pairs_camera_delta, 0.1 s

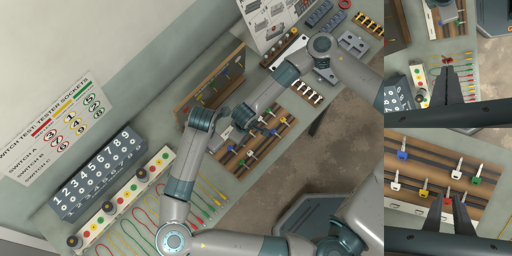R 197 46 1827, 8 34 94, -59 77 -23, 20. L 51 66 1563, 8 35 93, 70 64 -30, 1. Base. Camera 1813, -8 -34 -94

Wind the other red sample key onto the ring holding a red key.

R: position x=+0 y=+3 z=+7 rotation rx=+0.0 ry=+0.2 rz=+0.4 | L: position x=+0 y=+0 z=+0 rotation rx=+0.0 ry=-0.1 rz=+0.0 grip=-1 | base forward=+0 left=+0 turn_left=+0.0
